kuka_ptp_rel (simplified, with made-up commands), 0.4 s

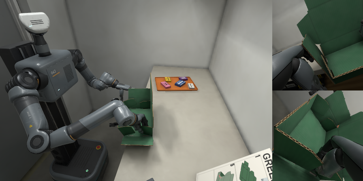R joints 35 39 -27 96 70 -68 -59, 637 -133 878, 38 0 -93, 4 100 1, 0, tips 15 36 123, 24 51 125, 6 49 122, -13 48 120. L joints 3 26 -38 130 -17 -75 66, 510 99 908, 34 -21 -91, -93 -24 -29, 96, tips 17 12 122, 28 -96 126, 6 -105 125, -18 -105 121. Torso joints 622. Base. Camera 730 -674 1483, -18 83 -53, 98 20 -3

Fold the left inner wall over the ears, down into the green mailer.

R: PTP_REL {A1 0.11, A2 -0.02, A3 -0.03, A4 0.01, A5 -0.03, A6 -0.07, A7 0.11}
L: PTP_REL {A1 -1.46, A2 -9.65, A3 -2.85, A4 -4.18, A5 -13.12, A6 -3.43, A7 16.18}
L: GRIP(81.8)
L: SET_thumb({thumb_x 0.1, thumb_y -8.1, thumb_z 1.1})
L: SET_index({index_x 0.0, index_y -1.0, index_z -0.8})
L: SET_middle({middle_x 0.0, middle_y 4.4, middle_z 0.0})
L: SET_ring({ring_x 0.2, ring_y 6.1, ring_z 0.0})
